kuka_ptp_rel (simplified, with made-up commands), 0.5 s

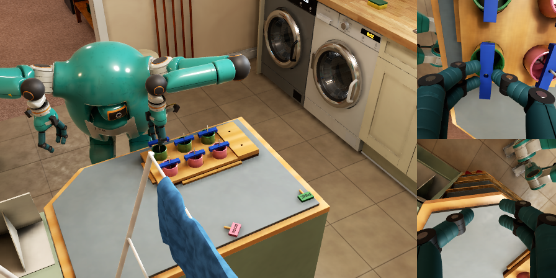R joints 139 79 -83 126 121 -87 -74, 379 -154 149, -6 6 -100, -86 50 9, 31, tips 0 -25 146, 12 24 147, -12 23 147. L joints 127 89 -74 136 -64 87 97, 352 200 116, -5 -5 -100, 93 37 -6, 11, tips 0 14 145, 12 -14 146, -12 -14 146. Torso joints 340. Base. Camera 1636 279 1120, -78 6 -62, 9 100 -2

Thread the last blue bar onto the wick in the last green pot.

R: GRIP(32.0)
L: PTP_REL {A1 -2.32, A2 -0.40, A3 -3.13, A4 1.98, A5 -4.54, A6 -3.68, A7 0.79}
L: GRIP(0.0)
